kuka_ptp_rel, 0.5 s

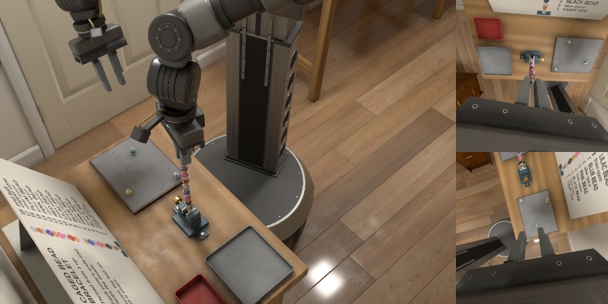R joints 105 41 -110 136 -54 -11 -61, 424 -160 244, 19 36 -91, 88 -47 0, 25. L joints 115 4 -128 90 -54 26 -41, 554 86 252, -1 0 -100, -59 -81 1, 10. Torso joints 830. Base. Camera 1091 429 1045, -57 -26 -78, -41 91 0

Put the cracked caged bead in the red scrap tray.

R: PTP_REL {A1 -0.11, A2 0.04, A3 -0.04, A4 0.06, A5 0.03, A6 -0.17, A7 -0.05}
L: PTP_REL {A1 -0.29, A2 0.31, A3 0.60, A4 0.28, A5 -0.32, A6 -0.64, A7 -59.48}
L: GRIP(0.5)
SET_torso({t1 0.9})
